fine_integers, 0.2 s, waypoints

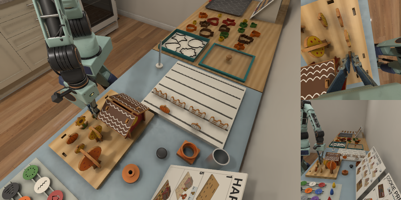R 210 -334 65, 0 0 -100, -92 38 0, 7. Base. Camera 512 -628 609, -12 60 -79, 98 21 0
21017,-33360,6468,-17439,26076,15,677,0,0,0

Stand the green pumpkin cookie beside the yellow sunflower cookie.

21017,-33361,5965,-17439,26076,9,693,-15,2,0
